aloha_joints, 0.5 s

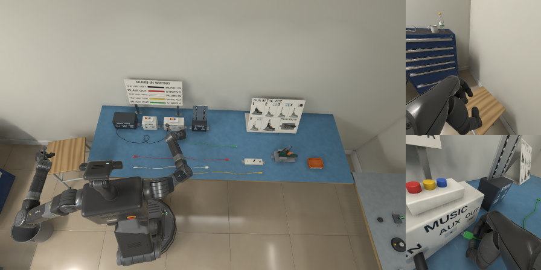R joints 28 28 -28 71 -3 -66 103, 581 -382 -4, 39 12 -91, 31 -95 0, 4, tips 18 33 106, 18 59 107, 7 44 71, -10 40 63, -21 39 57. L joints -12 61 10 110 22 -60 108, 456 521 171, 61 -19 -77, -30 -95 0, 14, tips 17 -27 107, 17 -68 108, 6 -43 74, -10 -40 66, -21 -39 60. Torso joints 367. Base. Camera -386 -327 1710, 47 -13 -87, -17 -98 5
[-0.213, 1.064, 0.169, 1.917, 0.381, -1.048, 1.890, 0.14, 0.017, -0.027, 0.107, 0.017, -0.068, 0.108, 0.006, -0.043, 0.074, -0.010, -0.040, 0.066, -0.021, -0.039, 0.060, 0.493, 0.494, -0.484, 1.233, -0.050, -1.147, 1.803, 0.04, 0.018, 0.033, 0.106, 0.018, 0.059, 0.107, 0.007, 0.044, 0.071, -0.010, 0.040, 0.063, -0.021, 0.039, 0.057, 0.367, 0.000, 0.000, 0.000]

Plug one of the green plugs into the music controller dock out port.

[-0.214, 1.064, 0.170, 1.918, 0.382, -1.048, 1.890, 0.14, 0.017, -0.026, 0.107, 0.017, -0.068, 0.108, 0.006, -0.044, 0.074, -0.010, -0.040, 0.066, -0.021, -0.039, 0.060, 0.485, 0.493, -0.472, 1.271, -0.065, -1.204, 1.827, 0.00, 0.018, 0.039, 0.103, 0.020, 0.051, 0.104, 0.007, 0.044, 0.065, -0.010, 0.041, 0.059, -0.021, 0.041, 0.053, 0.367, 0.000, 0.000, 0.000]
